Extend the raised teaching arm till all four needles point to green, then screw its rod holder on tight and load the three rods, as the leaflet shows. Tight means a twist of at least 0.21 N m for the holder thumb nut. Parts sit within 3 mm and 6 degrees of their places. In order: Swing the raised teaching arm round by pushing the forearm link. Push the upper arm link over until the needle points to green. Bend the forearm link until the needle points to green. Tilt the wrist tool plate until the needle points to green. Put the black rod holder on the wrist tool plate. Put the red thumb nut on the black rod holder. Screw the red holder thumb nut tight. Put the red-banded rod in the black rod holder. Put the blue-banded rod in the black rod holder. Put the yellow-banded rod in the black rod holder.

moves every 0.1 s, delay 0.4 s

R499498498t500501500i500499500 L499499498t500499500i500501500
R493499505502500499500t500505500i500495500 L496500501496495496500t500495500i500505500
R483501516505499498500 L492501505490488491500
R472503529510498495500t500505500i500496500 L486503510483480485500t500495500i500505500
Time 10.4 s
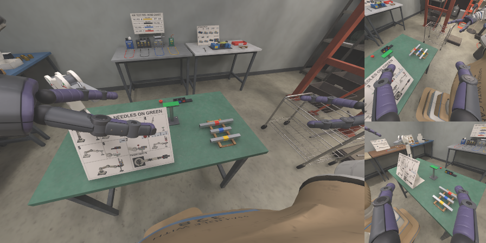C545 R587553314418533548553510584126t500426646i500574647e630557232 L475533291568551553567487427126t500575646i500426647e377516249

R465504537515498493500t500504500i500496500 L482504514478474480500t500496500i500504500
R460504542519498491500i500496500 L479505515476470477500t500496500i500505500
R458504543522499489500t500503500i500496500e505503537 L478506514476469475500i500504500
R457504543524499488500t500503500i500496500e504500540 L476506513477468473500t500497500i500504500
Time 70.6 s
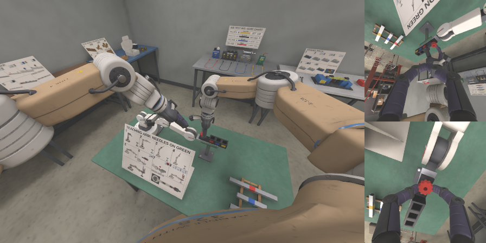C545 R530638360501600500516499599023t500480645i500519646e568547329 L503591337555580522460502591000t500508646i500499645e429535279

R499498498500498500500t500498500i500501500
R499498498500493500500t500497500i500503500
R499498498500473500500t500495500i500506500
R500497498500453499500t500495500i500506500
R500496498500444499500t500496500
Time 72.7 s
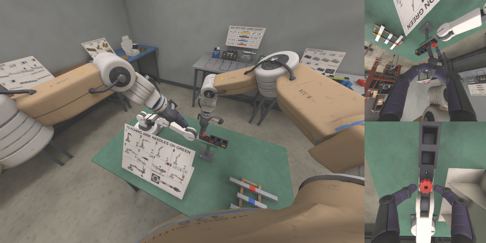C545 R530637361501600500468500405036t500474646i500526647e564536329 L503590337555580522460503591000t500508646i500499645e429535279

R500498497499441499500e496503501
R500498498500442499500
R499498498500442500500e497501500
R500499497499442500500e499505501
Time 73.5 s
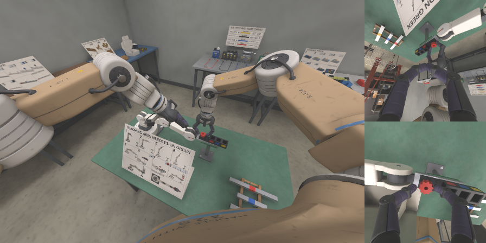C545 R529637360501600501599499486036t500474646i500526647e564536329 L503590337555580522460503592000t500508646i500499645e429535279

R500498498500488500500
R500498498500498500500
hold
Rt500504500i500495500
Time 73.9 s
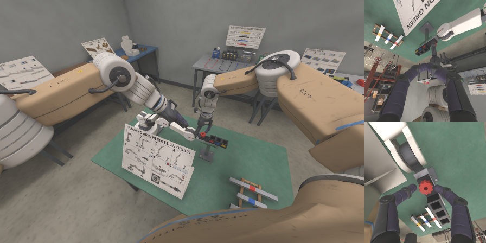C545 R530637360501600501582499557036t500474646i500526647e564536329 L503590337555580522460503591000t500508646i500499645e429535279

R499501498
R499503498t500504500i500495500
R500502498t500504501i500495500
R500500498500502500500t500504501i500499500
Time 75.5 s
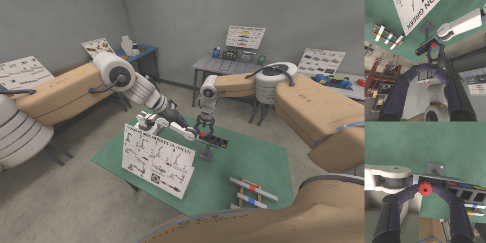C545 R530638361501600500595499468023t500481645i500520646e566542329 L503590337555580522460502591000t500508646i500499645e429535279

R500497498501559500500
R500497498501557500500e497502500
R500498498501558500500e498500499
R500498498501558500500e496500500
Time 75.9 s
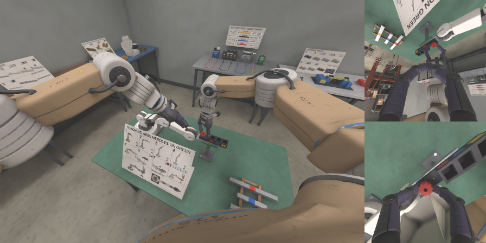C545 R530638361501600500539500408023t500481645i500520646e567546329 L503590337555580522460503591000t500508646i500499645e429535279

R500497498501557500500e496499500
R500498498501557501500e497499501
R500498498501557500500
R500497498501557500500e497501500
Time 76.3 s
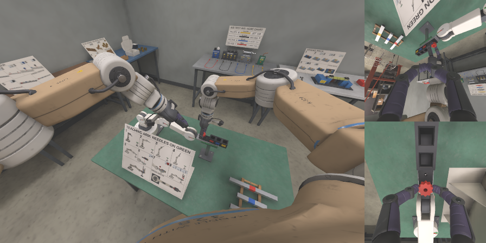C545 R530638361501600500444501417023t500481645i500520646e567546329 L503590337555580522460503591000t500508646i500499645e429535279

R500498497501559500500e497499500
R500498497500559500500e495498500
R500498497500558500500e496499499
R500498497501557500500
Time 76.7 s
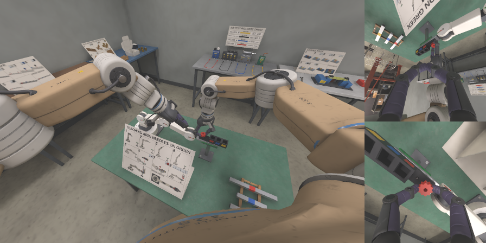C545 R530639361501600501401501487023t500481645i500520646e567546329 L503591337555580522460502591000t500508646i500499645e429535279

R499497497501558500500e496502500
R499498497500558500500
R499498497500557500500
R499498497500554500500e497507498
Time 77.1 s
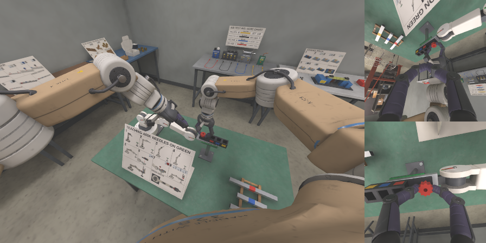C545 R530638360501600501426500568023t500481645i500520646e567545329 L503590337555580522460503591000t500508646i500499645e430535279

R500498497500534500500
R500497497500512500500
hold
hold
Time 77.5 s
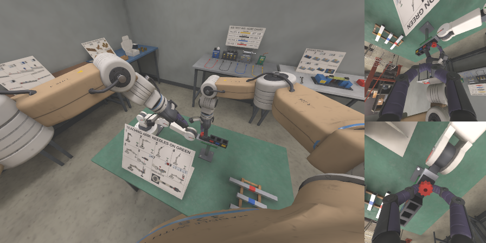C545 R530639360501600500503499600023t500481645i500520646e567548329 L503591337555580522460503591000t500508646i500499645e429535279

Rt500522490i500467484
Rt500508497i500488496
R500498497500498500500t500499500i500501500
R500497497500493500500t500497500i500503500
R500497498500473500500t500496500i500503500
R500496498500453500500
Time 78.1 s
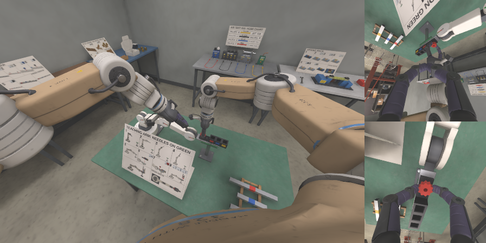C545 R530638360501600500523499597023t500481645i500520646e568548328 L503590336555580522460502591000t500508646i500499645e429535279

R500496497500443500500i500501500
R500496497499442499500e494488500
R501497498499442499500e493487500
R500497498500442500500
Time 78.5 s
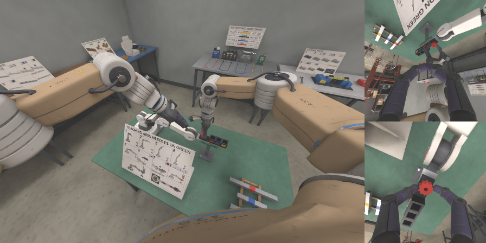C545 R530638360501600501495499600031t500477645i500524646e568548329 L503590337555580522460502591000t500508646i500499645e429535279

R501498498500441500500
R501497499500441499500t500499500
R501498498499441499500i500501500
R500498499499441499500e490489501
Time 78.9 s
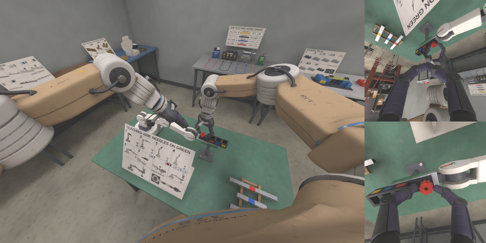C545 R531638360501600501421500561033t500476645i500525646e567543329 L503591337555580522460503592000t500508646i500499645e429535279

R500498499499441500500e492493500
R500497498500442500500e498499500
R500498499500441500500t500499501e498503501
R500499498500441499500
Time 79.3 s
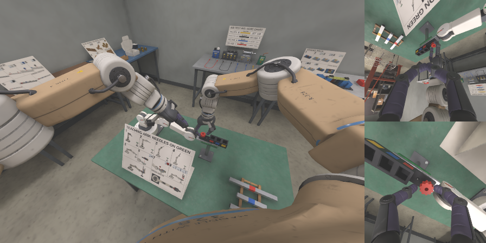C545 R531637360501600500403501477034t500475645i500526646e566539329 L503590337555580522460502591000t500508646i500499645e429535279

R499498499500441499500t500498501e494501500
R499498499500441499500e496503501
R500498499499441500500e498504501
R499498498499442500500
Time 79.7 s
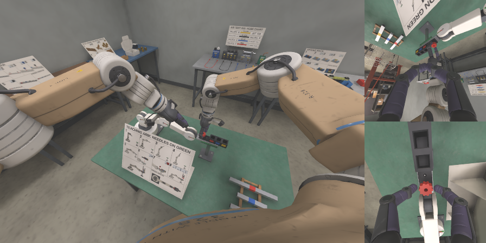C545 R531637361501600500455501411035t500475646i500526647e566537329 L503590337555580522460502591000t500508646i500499645e429535279

R499498498500442500500e497502500
R498497498500441500500e497503501
R499499497500442499500
R499499498500442499500e495502501
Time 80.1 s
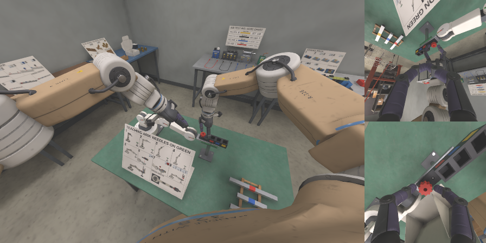C545 R531637361501600500540500408036t500473646i500526647e565537329 L503590337555580522460503591000t500508646i500499645e429535279

R499498498500441500500e499504501
R500498497499441500500e498503500
R499497497500441500500
R499498497500446500500
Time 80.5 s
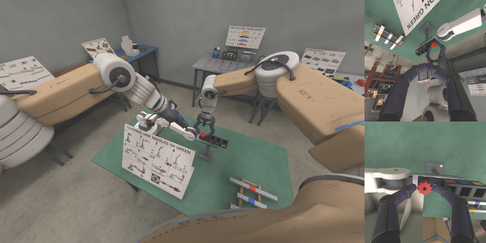C545 R530637361501600501596499472037t500473646i500526647e564536329 L503591337555580522460502592000t500508646i500499645e429535279

R500498497500466499500
R500498498500487499500
R500499498500498500500
hold
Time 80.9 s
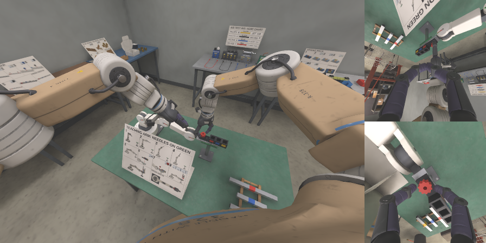C545 R530637360501600501588499547037t500473646i500526647e564536329 L503591337555580522460503591000t500508646i500499645e429535279

Rt500505500i500495500
R499501498
R499503499t500505500
R500502499500501500500t500505500i500495500
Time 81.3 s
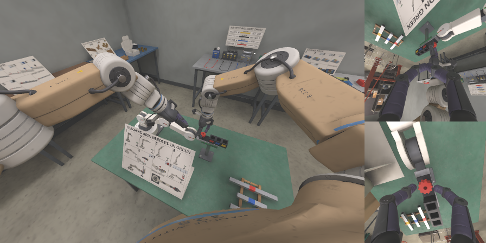C545 R530637360501600501570499572037t500473646i500526647e563534329 L503590337555580522460503591000t500508646i500499645e430535279

R500499498500502500500t500501500i500495500
R500498498500507500500t500506498i500493498
R500499498501516500500t500517493i500476490
R500499498501533500500t500528486i500462479
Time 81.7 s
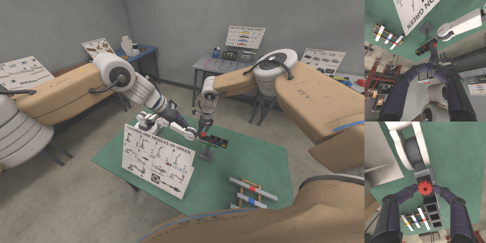C545 R530638361501600500570499571028t500478646i500522647e563535329 L503590337555580522460502591000t500508646i500499645e429535279

R499498498500548500500t500531484i500459475
R500498499500556500500i500459475
R500498499501558500500
R500498499501559500500
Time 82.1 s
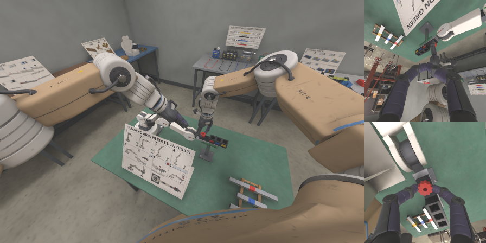C545 R530638361501600501582499557024t500479646i500520646e563536329 L503590337555580522460503591000t500508646i500499645e430535279

R500498498501558500500
R500498498501557500500
R500498498501558500500
R501498498501558500500e499507499
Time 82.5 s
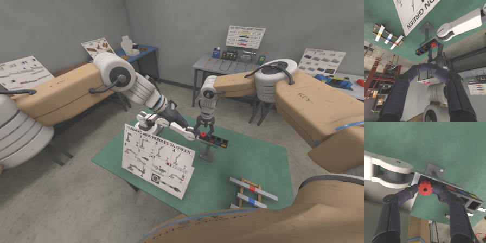C545 R530639361501600500597499477023t500480645i500519646e565541329 L503590337555580522460502591000t500508646i500499645e430535279

R501498498501558501500
R501498498501558500500e498502499
R501498498500558500500e494496500
R501498497500557500500
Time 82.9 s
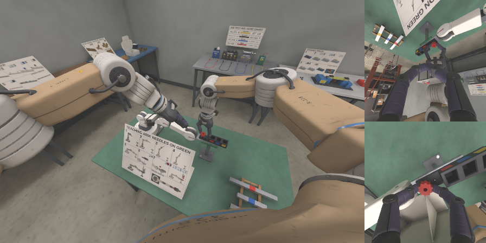C545 R530639361501600501546500411023t500480645i500519646e567545329 L503590337555580522460503591000t500508646i500499645e430535279

R501498497501557500500e499501499
R501498497501558500500e496499501
R501498497501557500500e495499501
R501498497501557500500e495501501
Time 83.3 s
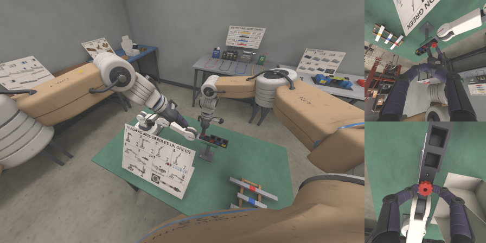C545 R531639361501600500463500407023t500480645i500519646e567546329 L503591337555580522460503591000t500508646i500499645e430535279

R501498496500558500500e496500500
R501498496500558500500e496501500
R501498496500558500500e495501501
R500498496501557500500e496501500
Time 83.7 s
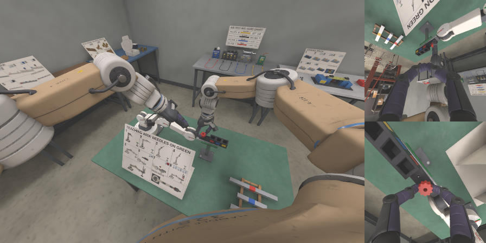C545 R531639361501600501405501468023t500480645i500520646e568546329 L503590337555580522460503591000t500508646i500499645e430535279

R500498496501558500500e496502500
R500498496500558500500e496501499
R500498497500558500500e494501500
R500498497500558500500
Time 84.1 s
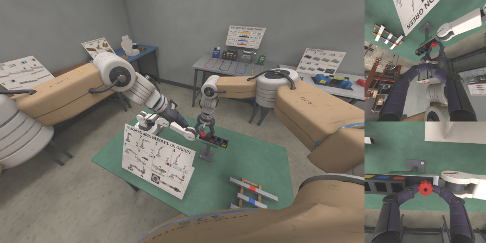C545 R531639360501600501414500552023t500481645i500520646e568546329 L503590336555580522460503591000t500508646i500499645e430535278

R500498497500553500500
R500498497500535500500
hold
hold
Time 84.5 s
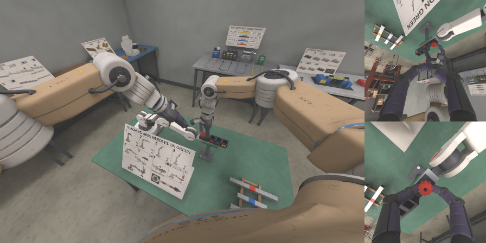C545 R530639360501600501484499599023t500481645i500520646e568546329 L503590337555580522460503591000t500508646i500499645e430535279

hold
Rt500516494i500477490
Rt500499500i500499500
R500498497500498500500t500498500i500502500
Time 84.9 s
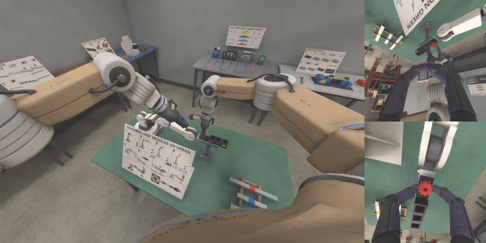C545 R530639360501600500525499597023t500481645i500520646e568549328 L503590337555580522460503591000t500508646i500499645e430535279

R500498497500492500500t500496500i500503500
R500497497500474500500t500496500i500503500
R499496497500455500500
R499496497500445500500t500499500i500502500
R499496498499444500500e494489501
R500496498499445499500e492488501
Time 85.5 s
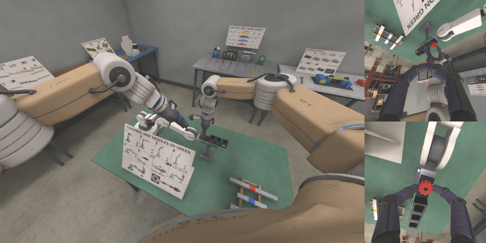C545 R531639360501600500516499599030t500477645i500523646e568549329 L503590337555580522460502591000t500508646i500499645e429535279

R500497498500443499500e493489501
R500498498500444500500t500499500
R500498498499445500500
R500498498499444500500t500498500i500501500
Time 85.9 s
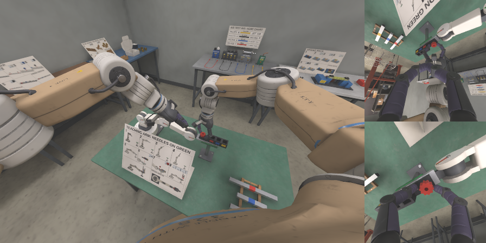C545 R530638360501600500440500580034t500475646i500525646e568545329 L503590337555580522460502591000t500508646i500499645e429535279

R500498499500443499500e490489501
R500498499500444499500
R499497498500444500500e496497500
R500498498500444500500e500503501
